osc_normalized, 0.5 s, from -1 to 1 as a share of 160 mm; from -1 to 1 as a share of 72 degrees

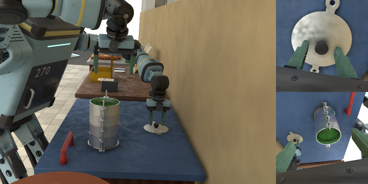R 468 -155 362, -17 31 -93, -87 -49 0, 110. L 543 268 33, 0 0 -100, 91 42 1, 50. Base. Camera 826 -1054 540, -27 93 -25, 95 30 6

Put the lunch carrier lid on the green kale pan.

[0.000, 0.000, 0.000, 0.000, 0.000, 0.000, -1.00, 0.001, -0.002, -0.037, 0.000, 0.000, 0.000, 0.82, 0.000, 0.000, 0.000]
